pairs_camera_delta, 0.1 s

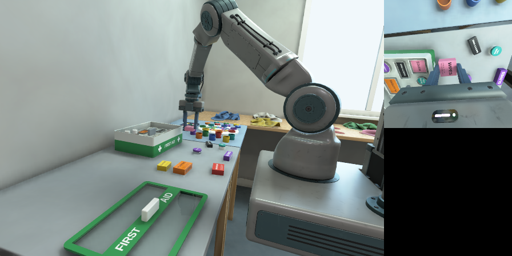R -8 -10 1033, -6 98 20, 95 12 -29, 41. Base. Camera 1097, 6 -98 -20

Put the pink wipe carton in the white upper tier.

position x=-32 y=-28 z=+3 rotation rx=-0.3 ry=+1.6 rz=+0.1 grip=-2 | base forward=+0 left=+0 turn_left=+0.0
